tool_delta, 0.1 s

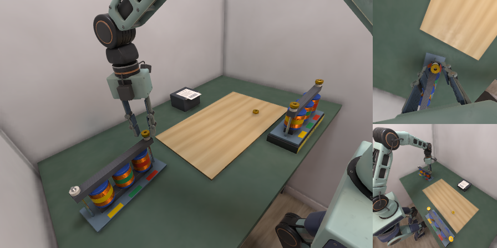R -163 320 447, 0 100 0, 99 0 -10, 40. Base. Camera 1276, -5 57 82, 100 9 0

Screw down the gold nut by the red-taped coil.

R500500500500499449500 B500500500
